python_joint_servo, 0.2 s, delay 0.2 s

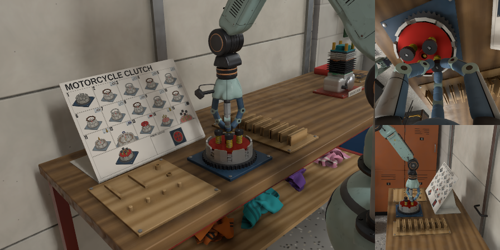R joints 2 27 111 -1 36 47, 453 -17 943, 0 -1 -100, 66 -75 1, 16, tips 0 -16 146, 14 6 145, -14 10 146. Torso joints 306. Base. Camera -214 694 1334, 72 -59 -37, -65 -75 -6
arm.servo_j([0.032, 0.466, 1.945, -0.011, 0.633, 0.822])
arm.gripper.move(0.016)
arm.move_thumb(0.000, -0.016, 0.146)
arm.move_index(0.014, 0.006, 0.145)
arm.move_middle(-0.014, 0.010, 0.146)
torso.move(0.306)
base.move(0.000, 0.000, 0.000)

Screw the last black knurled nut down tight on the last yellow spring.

arm.servo_j([0.033, 0.463, 1.947, -0.010, 0.634, 0.816])
arm.gripper.move(0.008)
arm.move_thumb(0.000, -0.017, 0.146)
arm.move_index(0.015, 0.006, 0.145)
arm.move_middle(-0.016, 0.010, 0.146)
